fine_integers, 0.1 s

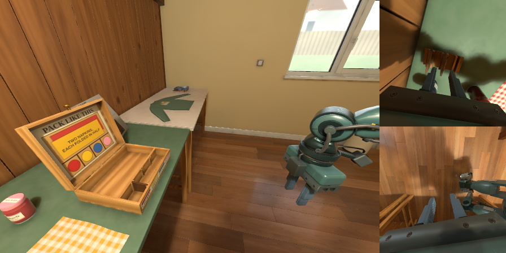R 358 -300 173, -1 1 -100, -100 0 1, 36. L 77 812 104, 0 -1 -100, -9 -100 1, 31. Base. Camera 120 -3 507, 88 -3 -46, -4 -100 0
35769,-30033,17310,22146,-22224,-213,3597,7723,81210,10357,31330,-1416,33,3070,0,0,0

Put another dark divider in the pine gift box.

35779,-30036,17314,22146,-22223,-211,3597,7812,81151,9911,31359,-1440,5,3071,2,-6,0
